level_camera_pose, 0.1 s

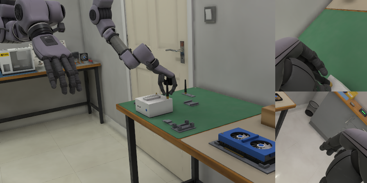R -210 172 754, 0 100 0, 68 0 -74, 96, tips 15 -12 123, 26 105 124, 5 106 125, -16 106 122, -40 102 103. L 117 374 1331, 0 100 -1, -99 0 -16, 16, tips 15 -31 125, 22 -62 125, 5 -62 125, -11 -40 66, -27 -38 60. Base. Camera 475, -2 26 96, 100 7 0
R447543439500600500568500426096t500500500i500500500m500500500r500500500l500500500 L529593583500600499401500484016t500500500i500500500m500500500r500500500l500500500 B500500500

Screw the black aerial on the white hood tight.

R448543439 L530593583500600499421500438016i500501500m500501500l500500499
